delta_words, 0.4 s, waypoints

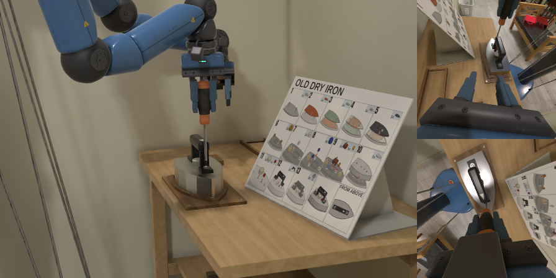R -18 279 1586, 1 100 1, 100 -1 8, 30. L 16 306 1839, -1 62 -78, -100 0 1, 44. Base. Camera 1296, -1 22 98, 100 3 0

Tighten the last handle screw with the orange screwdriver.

R down 6 near 1 cw 51 close 29 L right 1 tipaway 0
